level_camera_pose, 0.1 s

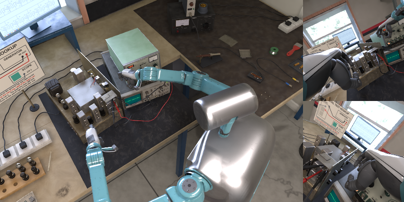R -206 1122 977, -36 93 8, -70 -32 64, 18, tips 17 24 106, 17 70 108, 7 43 74. L -312 1115 644, 4 85 52, 53 42 -73, 15, tips 17 -26 106, 17 -68 108, 6 -43 74. Base. Camera 1389, -4 80 60, 100 5 0
R449781494464593508430468564018t500500500i500500500m500500500 L422779411504585552553542427015t500500500i500500500m500500500 B500500500

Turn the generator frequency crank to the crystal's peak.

R451780493460590518428457554018
